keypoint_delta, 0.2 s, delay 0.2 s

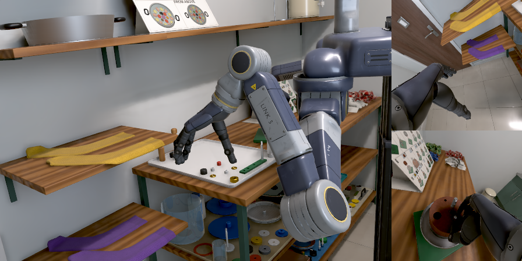R 350 412 1709, -12 94 32, 87 -5 49, 17, tips 17 23 107, 17 66 108, 6 44 72, -10 42 61, -22 41 56. L -1 285 774, 0 100 0, 93 0 -36, 96, tips 15 12 123, 21 -106 124, 4 -106 125, -13 -107 122, -28 -104 102. Base. Camera 567, -3 27 96, 100 9 0

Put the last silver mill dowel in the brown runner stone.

R436502448490500489474501493t501505499i500499500m500500501r500500503l501498503 L501500499499500500499499500 B500500500
